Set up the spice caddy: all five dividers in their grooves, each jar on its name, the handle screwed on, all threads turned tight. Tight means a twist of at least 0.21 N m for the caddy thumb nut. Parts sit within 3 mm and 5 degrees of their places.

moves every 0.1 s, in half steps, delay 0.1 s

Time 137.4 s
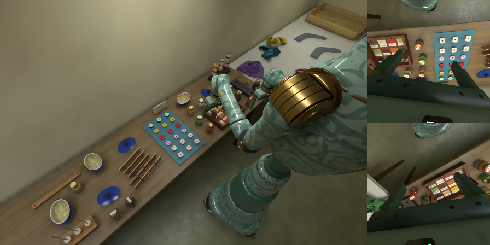C555 R614715430500600499409499458110e671662385 L543705407500600500409500460110e567662339

hold
R500498500 L500498500
Re498512497 Le507510505
Re495520494 Le512518508
R502500499e494522492 Le513520507
Re495514497 L500500500
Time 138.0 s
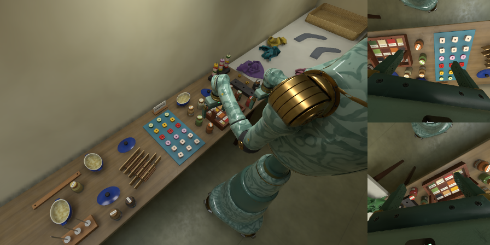C555 R614715430499600499409499458110e671665385 L543705407500600500408500460110e568664340

hold
hold
hold
hold
hold
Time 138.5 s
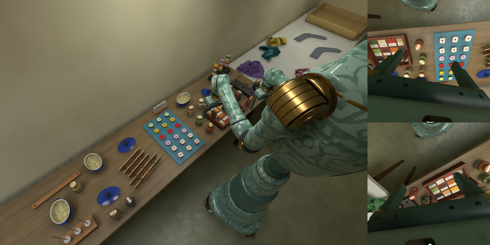C555 R614715430500600499409499458110e670666384 L543705407500600500409500460110e569666340

Le473502491
L502498499e438500480
R499500498 L502500499e421496478
Le414490481
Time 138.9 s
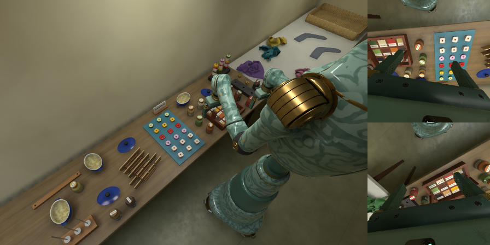C555 R614715430500600499409499458110e670666384 L543704407500600499409499460110e562666338

Le409484485
L503500500e407476489
L504500499500502497500e409468495
Le412462501
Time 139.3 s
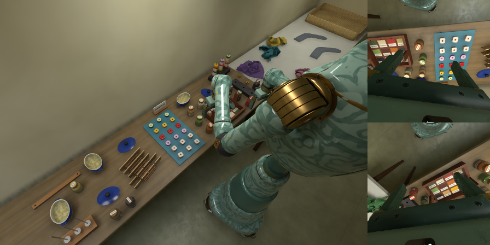C555 R614715430500600499409499458110e670666384 L543705407499600499409499459110e543662335

L502500499e415456506
Le422452511
L502500499e430448515
Le438446518
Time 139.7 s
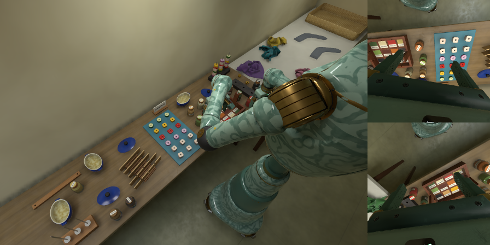C555 R614715430500600499409499458110e670666384 L543705407499600500408499460110e525653337

Le443446522
L499500498e450446524
L500500497e457446526
L502498499499502498500e462444530
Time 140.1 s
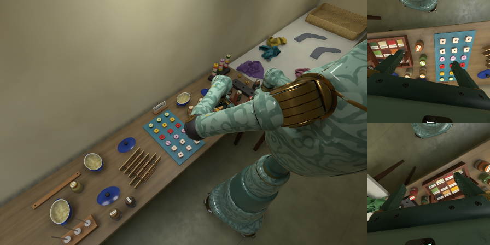C555 R614715430500600499409499458110e670666384 L543705407499600500409499459110e511639343

R496488501500494500460 L498488497499508498460e469450522
R486468501500482500460 L492468496499518498460
R476452501500470500460 L489452493500528500460
R473444501500466500460 L485442491500532500460
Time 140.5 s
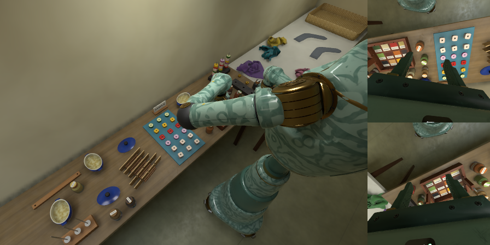C555 R611709430499600499415499447066e667666385 L541699406500600500404500471059e505630345

R471438502500464500460e466492515 L485438491502536499465
R470438504500462500488e471490528 L485438491500536500500
R470440504500462500500e473488534 L487438493500536500500
R470438504500464500500e478484543 L485436494500536500500
